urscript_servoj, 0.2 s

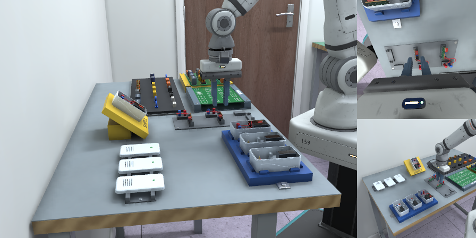R joints 33 8 126 0 47 -86, 382 -208 889, 0 0 -100, 80 -60 0, 21. Torso joints 377. Camera 1133 454 1200, -62 -70 -34, -74 67 -3
servoj([0.5737, 0.1319, 2.1979, -0.0009, 0.8150, -1.5058])
rq_move(206)
set_torso([0.377])

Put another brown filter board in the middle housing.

servoj([0.5732, 0.1515, 2.2092, -0.0017, 0.7849, -1.5072])
